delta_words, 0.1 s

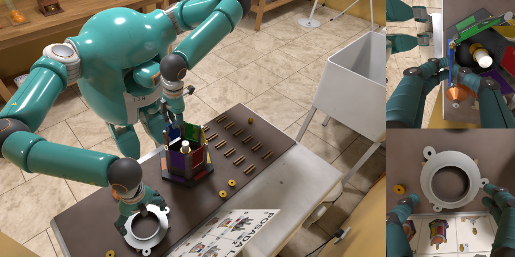R -143 690 286, 0 100 1, 76 -1 64, 104, tips 0 -61 145, 12 60 147, -12 60 147. L -67 607 576, -6 100 8, 63 10 -77, 0, tips 0 8 144, 12 -7 146, -12 -7 146. Base. Camera 777, 0 74 67, 100 0 0

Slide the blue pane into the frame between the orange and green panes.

R right 0 open 1t500500501i500500500m500500501 L down 15 tipaway 0t500474484i500523487m500523487 B500500500
